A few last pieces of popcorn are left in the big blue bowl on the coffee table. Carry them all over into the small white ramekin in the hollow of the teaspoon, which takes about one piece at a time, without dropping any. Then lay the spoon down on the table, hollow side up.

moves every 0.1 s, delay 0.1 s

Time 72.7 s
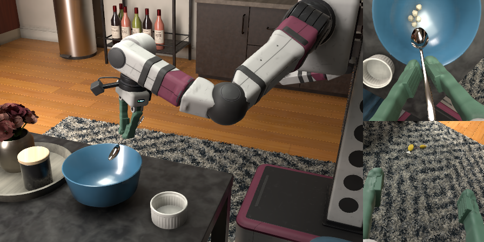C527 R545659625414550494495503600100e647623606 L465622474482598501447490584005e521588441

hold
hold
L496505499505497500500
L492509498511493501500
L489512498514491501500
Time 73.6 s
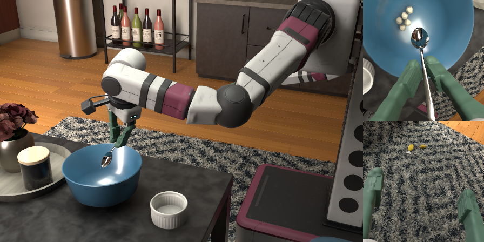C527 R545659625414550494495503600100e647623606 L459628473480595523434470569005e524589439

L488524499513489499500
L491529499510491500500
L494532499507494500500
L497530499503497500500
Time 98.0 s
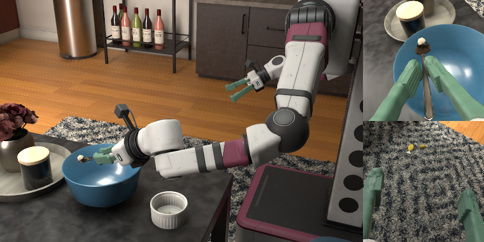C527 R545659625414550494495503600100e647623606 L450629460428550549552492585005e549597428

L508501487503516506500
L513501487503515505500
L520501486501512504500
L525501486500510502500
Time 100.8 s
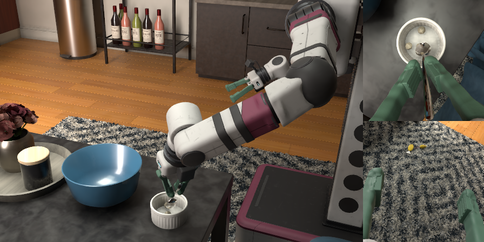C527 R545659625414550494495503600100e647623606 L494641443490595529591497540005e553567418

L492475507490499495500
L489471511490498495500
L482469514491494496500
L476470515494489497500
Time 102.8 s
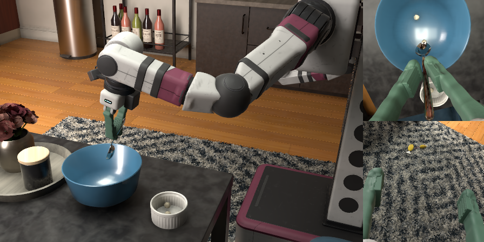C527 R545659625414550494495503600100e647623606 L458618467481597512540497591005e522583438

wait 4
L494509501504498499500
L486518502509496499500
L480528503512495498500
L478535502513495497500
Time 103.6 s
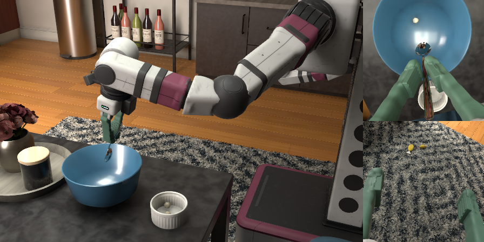C527 R545659625414550494495503600100e647623606 L455622467482597518537490592005e521585440

L481539502511495497500
L487539501508496497500
L493534500
L496529500
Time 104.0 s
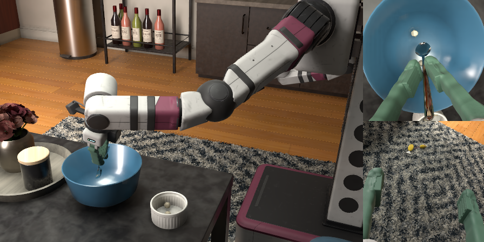C527 R545659625414550494495503600100e647622606 L448638468486593533530472591005e515590449

L496522501500499503500
L494515501501500505500
L493509501502501508500
L493505501503502512500
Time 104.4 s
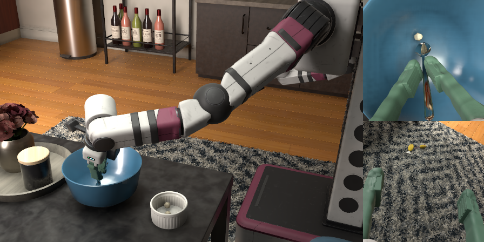C527 R545659625414550494495503600100e647622606 L446647468483592534531472591005e515594452

L494502500504502515500
L495500500504501517500
L497499501504499517500
L499498502505498517500
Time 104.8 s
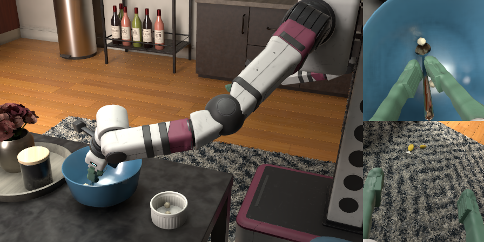C527 R545659625414550494495503600100e647623606 L444648469465585539538475589005e522599447

L499498502506498518500
L499498501505499518500
L499496500505500517500
L500494500505500517500
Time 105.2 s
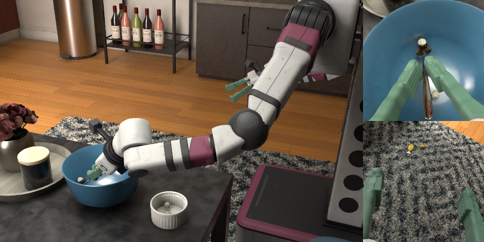C527 R545659625414550494495503600100e646623606 L444646469443570543542480588005e534604441

L502492499505500517500
L504490498505500518500
L505491498504500518500
L506492498504500518500
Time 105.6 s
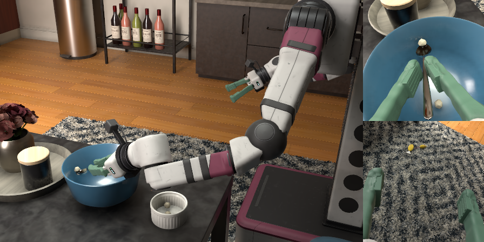C527 R545659625414550494495503600100e647623606 L445642469427550548547485587005e543609439

L506490497505500518500
L506489496504500516500
L506487497503500510500
L505486499502500505500
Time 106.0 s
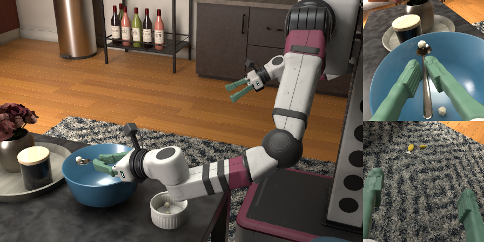C527 R545659625414550494495503600100e647623606 L448637467418527550550492586005e552614440

L503491500
L501498500500500501500
hold
hold
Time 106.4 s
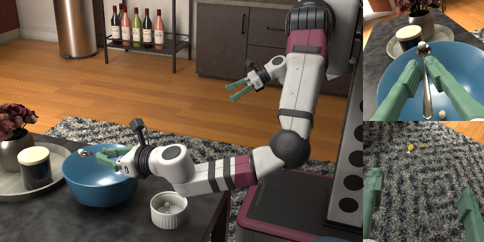C527 R545659625414550494495503600100e647623606 L449633467417523550550493586005e555613438

hold
hold
L499501499
hold
L499501499
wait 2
L505498492498506498500
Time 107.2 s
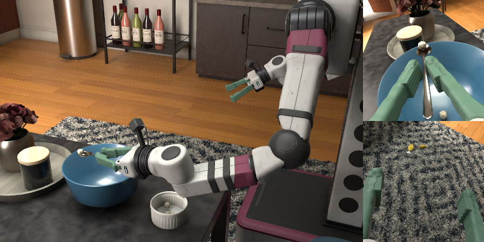C527 R545659625414550494495503600100e647623606 L449632467417523550550493586005e555613438

L512495485497512497500
L519494481497515497500
L523494479496516497500
L528496478497515498500
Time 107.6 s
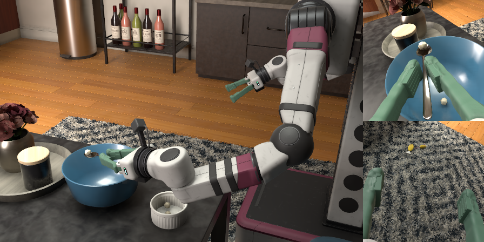C527 R545659625414550494495503600100e647623606 L454630462426527561562494578005e554606432

L532499479498513499500
L533500479498511499500
L534500479499511499500
L535500479499512499500
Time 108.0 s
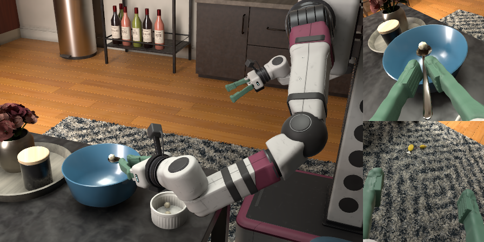C527 R545659625414550494495503600100e646623606 L468629452440533573576495564005e558597425

L535501479498513499500
L536505479497513498500
L535510479497512498500
L530519482496510498500
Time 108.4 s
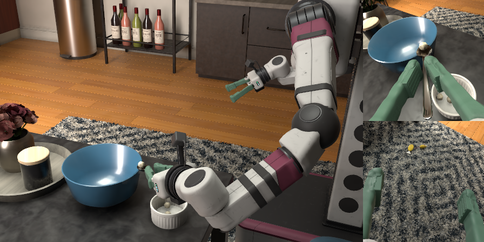C527 R545659625414550494495503600100e647623606 L485629443455536582587495550005e561591422

L524527487494509498500
L514531493493506497500
L505532497492503496500
L500524500488501495500
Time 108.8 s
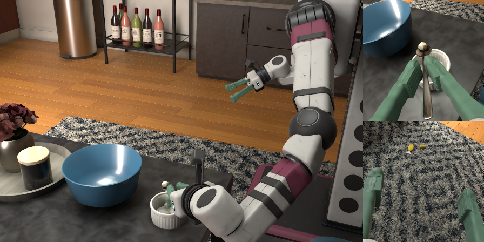C527 R545659625414550494495503600100e647622606 L495638438467544583592495539005e560595424

L498514501484500494500
L498506502483500494500
L498502503483500494500
L498499504483500494500
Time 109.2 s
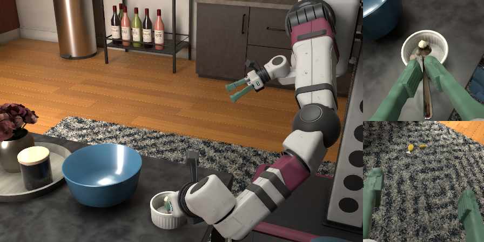C527 R545659625414550494495503600100e647622606 L495645439472564572592496539005e561590421

L497497505483500494500
L497497505483500493500
L497497505483500493500
L496496506484500494500
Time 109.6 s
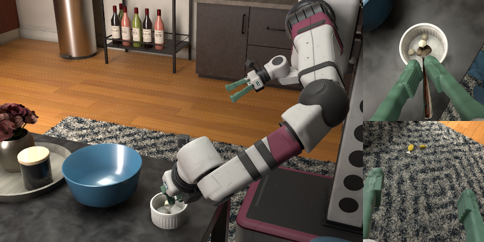C527 R545659625414550494495503600100e647623606 L494643441480583552592497540005e560577417

L496493506485500494500
L495487506485500494500
L494483507486500494500
L492479510486499494500
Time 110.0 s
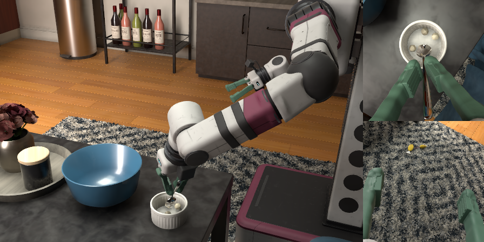C527 R545659625414550494495503600100e647623606 L493639444488595530591499541005e553563418

L489475513487499494500
L485474514489497495500
L480473513490493496500
L475476514493490497500
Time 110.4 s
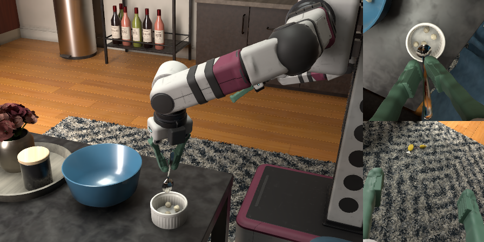C527 R545659625414550494495503600100e647623606 L490627449495599511590499543005e544556421

L468481516497486498500
L466488518500483500500
L467495519502482502500
L468499518504482503500
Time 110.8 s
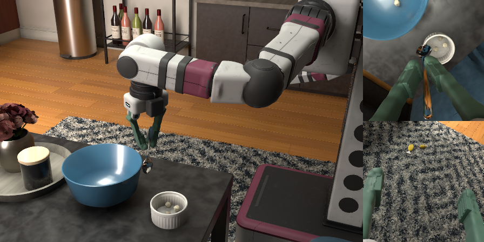C527 R545659625414550494495503600100e647622606 L477617455497600504580500560005e532573428

L469501517505483504500
L472503515504485504500
L478503512503488504500
L486502508502492503500
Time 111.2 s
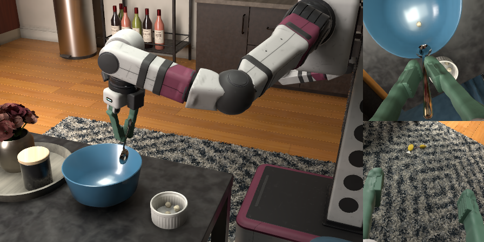C527 R545659625414550494495503600100e647622606 L464617462491599508562499579005e522581437

L494502504
hold
hold
hold
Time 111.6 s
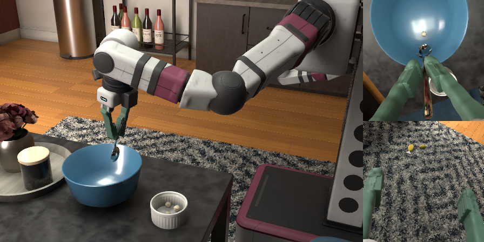C527 R545659625414550494495503600100e647623606 L460617465488599509556499583005e520582439

hold
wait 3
L502511500501498501500
L503522499501497501500
L504533499501497502500
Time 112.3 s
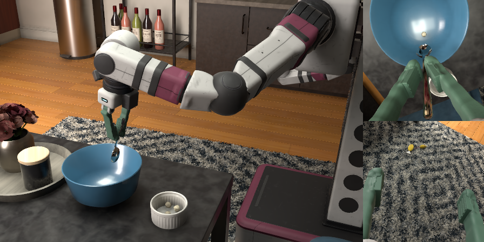C527 R545659625414550494495503600100e647623606 L460619465487599509555499584005e521583438

L504540499501497502500
L503540499
L501536499500499501500
L500531500
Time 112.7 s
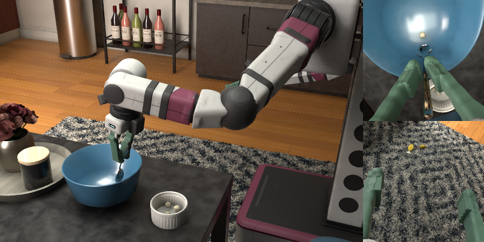C527 R545659625414550494495503600100e647623606 L462634464485598510552499585005e526590438

L499525501
L496517502502500503500
L494510504504500506500
L493505505504500507500
